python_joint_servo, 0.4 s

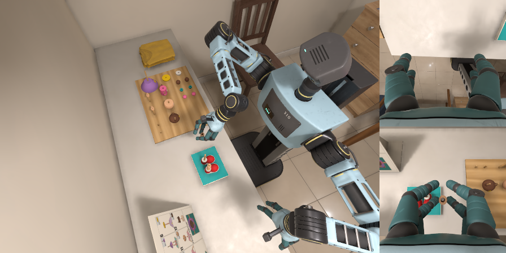R joints 132 29 -107 118 -95 76 1, 475 -54 212, 62 -2 -79, -3 -100 1, 12, tips 19 -14 131, 19 14 131, -19 14 131, -19 -14 131. L joints 123 80 -95 113 -73 113 -54, 377 362 211, 0 0 -100, 0 -100 0, 112, tips 19 66 131, 19 -66 131, -19 -66 131, -19 66 131. Torso joints 580. Base. Camera 635 244 945, -16 -43 -89, -92 39 -2
right.servo_j([2.300, 0.499, -1.866, 2.067, -1.651, 1.334, 0.018])
right.gripper.move(0.012)
right.move_thumb(0.019, -0.014, 0.131)
right.move_index(0.019, 0.014, 0.131)
right.move_middle(-0.019, 0.014, 0.131)
right.move_ring(-0.019, -0.014, 0.131)
left.servo_j([2.147, 1.398, -1.661, 1.970, -1.282, 1.968, -0.945])
left.gripper.move(0.112)
left.move_thumb(0.019, 0.066, 0.131)
left.move_index(0.019, -0.066, 0.131)
left.move_middle(-0.019, -0.066, 0.131)
left.move_ring(-0.019, 0.066, 0.131)
torso.move(0.580)
base.move(0.000, 0.000, 0.000)

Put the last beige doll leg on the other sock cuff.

right.servo_j([2.257, 0.261, -1.815, 1.912, -1.631, 1.353, 0.103])
right.move_middle(-0.019, 0.011, 0.130)
right.move_ring(-0.019, -0.010, 0.129)
left.servo_j([2.148, 1.397, -1.660, 1.971, -1.280, 1.968, -0.943])
